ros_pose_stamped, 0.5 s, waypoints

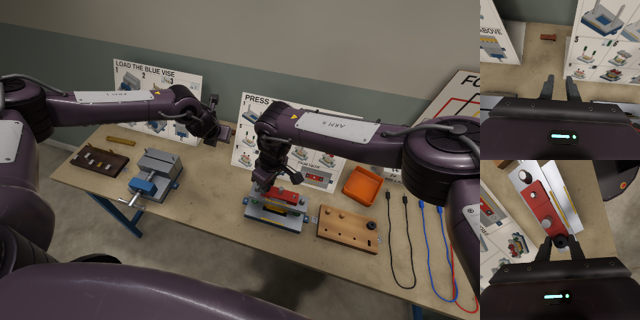R 501 62 999, 0 -1 -100, -92 40 0, 33. L 615 261 1041, 54 0 -84, 0 -100 0, 23. Base. Camera 128 27 1618, 57 19 -80, 32 -95 0
right_pose: {position: {x: 0.5008, y: 0.0618, z: 0.9994}, orientation: {x: 0.546, y: -0.838, z: 0.003, w: 0.001}}
right_gripper: {position: 0.0334}
left_pose: {position: {x: 0.6155, y: 0.2612, z: 1.0414}, orientation: {x: -0.959, y: 0.000, z: -0.284, w: 0.001}}
left_gripper: {position: 0.0235}
base: {forward: 0.0000, left: 0.0000, turn_left: 0.000}

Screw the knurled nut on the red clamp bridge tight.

right_pose: {position: {x: 0.5006, y: 0.0624, z: 0.9998}, orientation: {x: 0.887, y: -0.462, z: 0.003, w: 0.005}}
left_pose: {position: {x: 0.6156, y: 0.2611, z: 1.0417}, orientation: {x: -0.959, y: 0.000, z: -0.284, w: 0.001}}
